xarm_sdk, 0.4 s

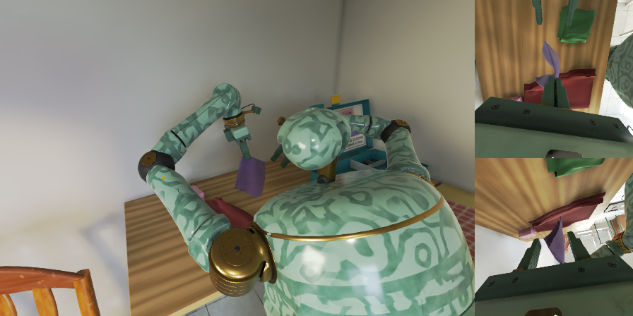R 530 -79 173, -4 74 -67, -100 -6 0, 53. L 521 54 232, 0 -25 -97, -99 13 -4, 3. Base. Camera -156 337 544, 86 -32 -40, -37 -92 -8
right.set_servo_cartesian([530.2, -78.6, 173.0, -179.6, 47.8, -86.5])
right.set_gripper_position(412)
left.set_servo_cartesian([520.8, 53.9, 231.7, -177.9, -14.5, -98.2])
left.set_gripper_position(21)
base.move(0.0, 0.0, 0.0)

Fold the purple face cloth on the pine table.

right.set_servo_cartesian([531.4, -79.7, 175.3, -180.1, 44.6, -86.8])
left.set_servo_cartesian([522.0, 52.0, 217.8, -179.5, -14.0, -100.5])
left.set_gripper_position(0)
base.move(-0.1, 0.0, 0.0)
